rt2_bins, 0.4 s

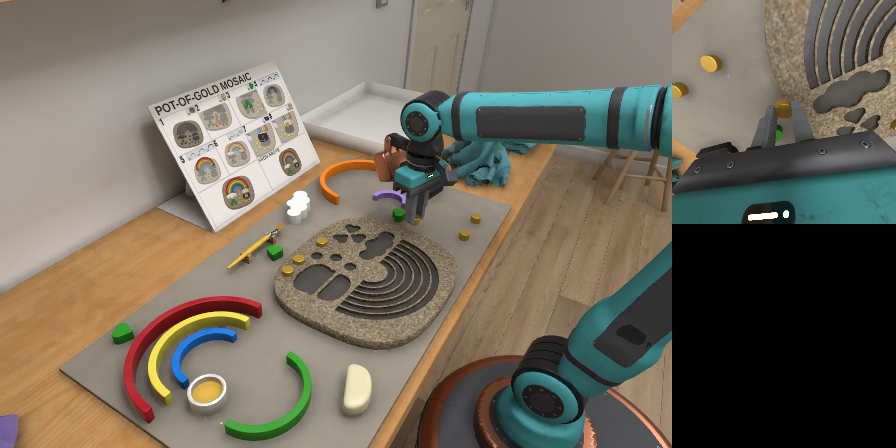R 418 72 71, 0 0 -100, -1 100 0, 21. Camera -124 783 645, 61 -55 -57, -65 -76 2

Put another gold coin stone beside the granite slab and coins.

0 142 202 129 128 128 128 254
